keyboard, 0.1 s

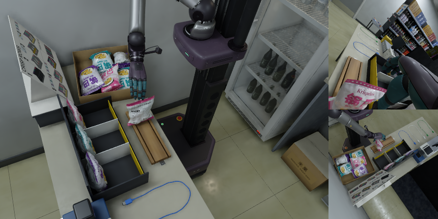R -41 846 782, -4 95 -32, 19 -31 -93, 96, tips 15 -23 117, 21 90 125, 4 91 125, -12 91 122, -27 91 109. Base. Camera 1896, 6 77 63, 100 -8 0

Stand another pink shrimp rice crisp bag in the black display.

> a1 w4 k2 q3 l2 x4 index 0 -2 0 middle 0 -1 0 little 0 -1 0
